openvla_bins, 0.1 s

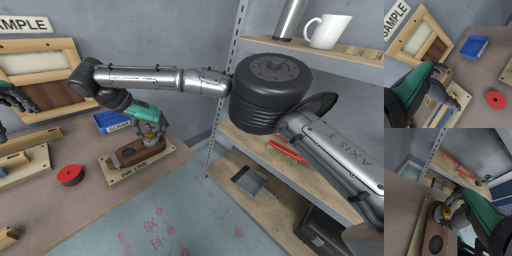R -134 17 459, -7 77 63, 90 -22 37, 37, tips 15 20 124, 24 73 125, 6 73 125, -10 40 66, -21 39 60. L -417 -15 342, -7 77 64, 23 63 -74, 96, tips 15 12 123, 21 -106 124, 4 -106 125, -13 -107 122, -28 -104 102. Base. Camera 394, 7 -77 -64

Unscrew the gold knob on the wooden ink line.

128 128 128 131 100 106 43 128 130 128 128 126 128 128 126 128 128 128 128 128 128 128 128 128 128 128 128 128 255 128 128 128 128 128 128 128 128 128 128 128 128 128 128 128 128 128 128
